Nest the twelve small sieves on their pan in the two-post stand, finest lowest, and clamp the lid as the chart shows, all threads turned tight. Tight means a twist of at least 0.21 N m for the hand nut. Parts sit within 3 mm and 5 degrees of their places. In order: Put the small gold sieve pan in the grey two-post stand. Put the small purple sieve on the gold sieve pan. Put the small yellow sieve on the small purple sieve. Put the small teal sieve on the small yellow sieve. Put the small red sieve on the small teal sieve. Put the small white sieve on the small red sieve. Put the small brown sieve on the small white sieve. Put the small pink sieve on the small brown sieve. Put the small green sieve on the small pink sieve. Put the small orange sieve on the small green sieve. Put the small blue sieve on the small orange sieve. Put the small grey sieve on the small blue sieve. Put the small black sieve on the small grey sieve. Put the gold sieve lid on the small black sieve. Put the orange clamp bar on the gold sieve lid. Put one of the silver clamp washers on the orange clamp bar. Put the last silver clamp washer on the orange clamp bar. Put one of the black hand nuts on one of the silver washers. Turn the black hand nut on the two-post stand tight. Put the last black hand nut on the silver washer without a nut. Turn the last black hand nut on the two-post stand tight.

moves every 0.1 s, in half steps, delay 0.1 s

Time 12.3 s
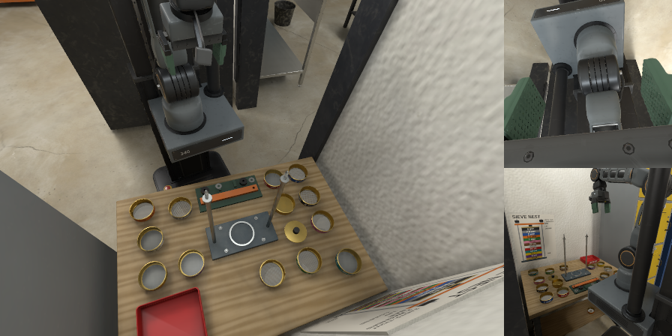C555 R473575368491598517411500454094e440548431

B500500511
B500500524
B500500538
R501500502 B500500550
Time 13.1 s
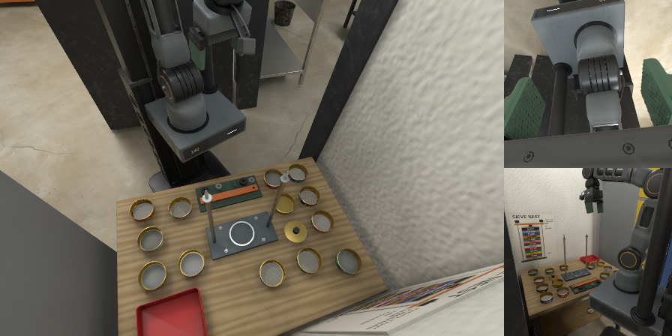C555 R486575377487598515423500436094e440548432

B500500580
B500500580
B500500577
B500500573
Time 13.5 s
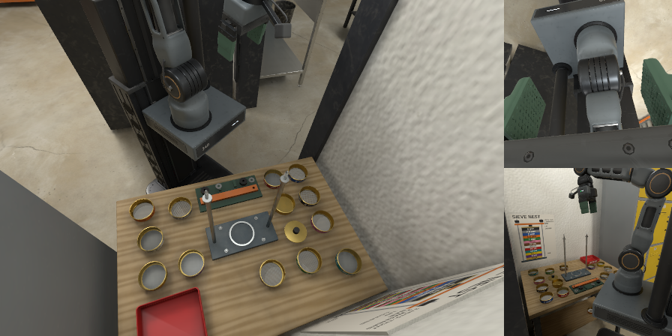C555 R498575389484598511440500420094e441548432

B500500565
B500500556
B500500546
B500500535
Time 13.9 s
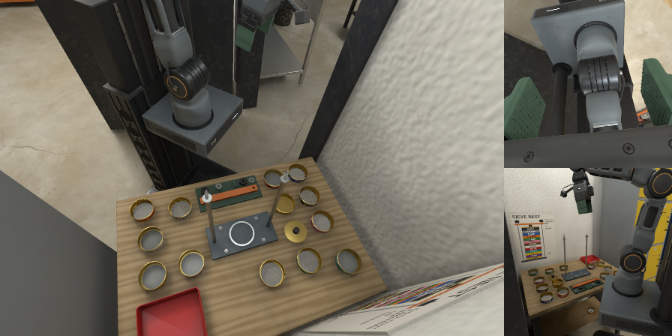C555 R505575400482598508456500410094e441548432

B500500522
B501500509
B509500501
R501500497 B524500499
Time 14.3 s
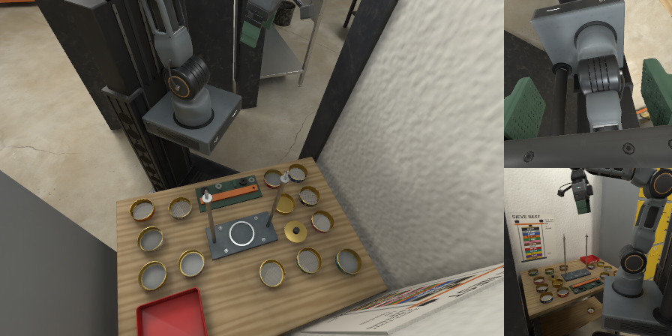C555 R507575404482598507461500408094e441548432

B540500499
B550500499
R502500499 B552500499
B546500500
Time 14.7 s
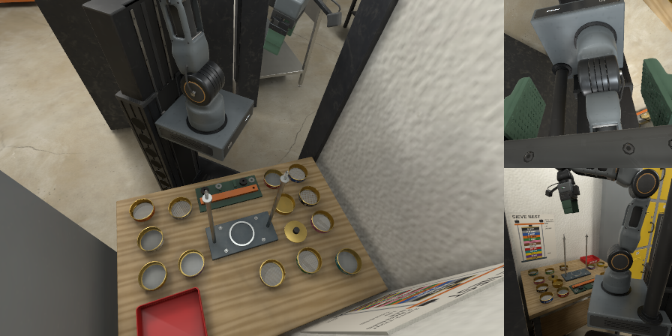C555 R522575396482598507461500408094e454548426

B534500500
B518500500
B505500496
B498500487
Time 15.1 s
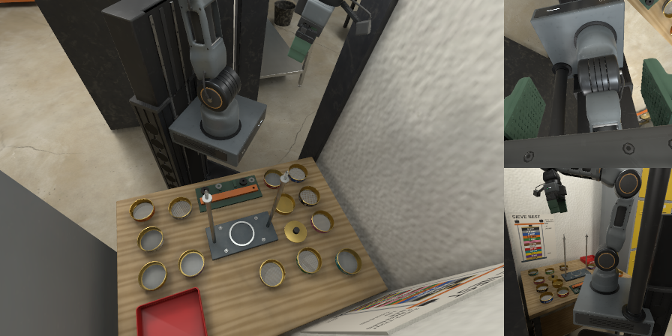C555 R534575391482598507461500408094e468548420

B497500475
B497500462
B496500452
B495500443
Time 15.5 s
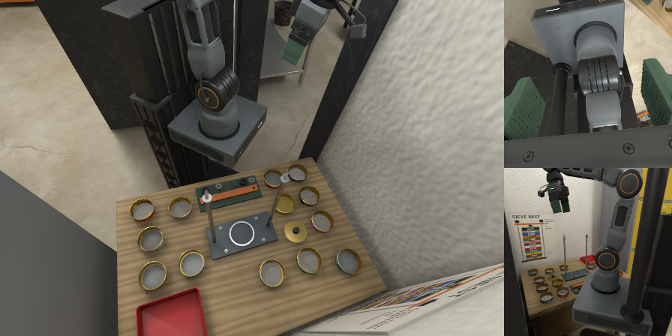C555 R530575387482598509453500412094e467548420

R497500499 B495500436
R499500498 B494500429
B494500423
R500500500500502500500 B493500420
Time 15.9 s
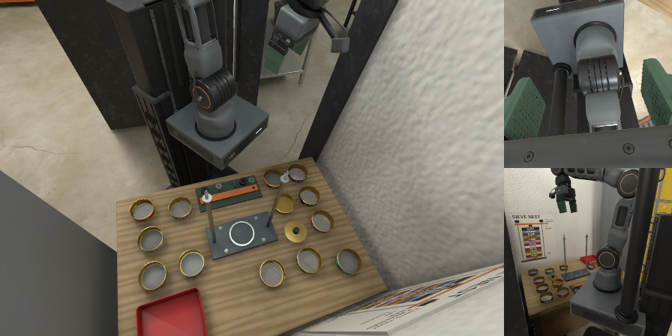C555 R520575376484598512437500422094e465548422

B493500418
R500500500 B493500417
B494500418
B494500421
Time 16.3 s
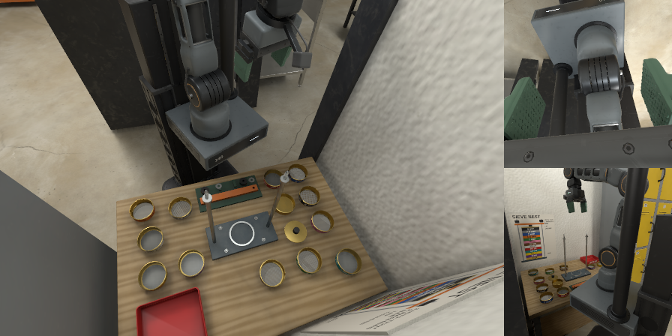C555 R506575367488598515420500440094e463548423

B494500426
B495500433
B495500441
B496500450
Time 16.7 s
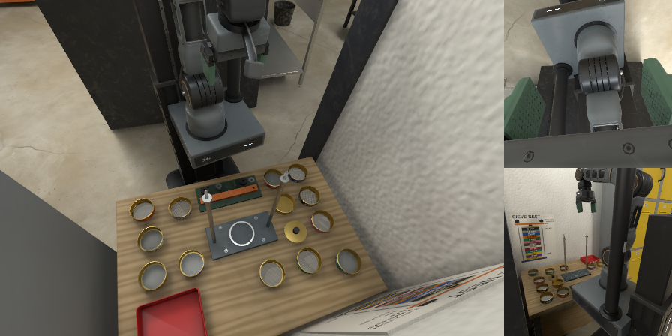C555 R492575361491598518410500457094e462548425

B496500461
B497500472
B498500483
R503500501500498500500
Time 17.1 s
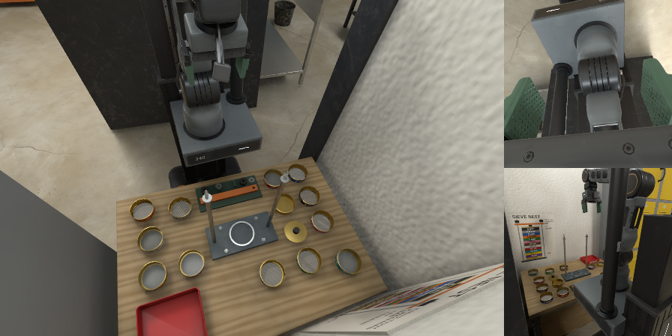C555 R484575359493598518405500467094e461548427

hold
hold
hold
R513526501 B500500500
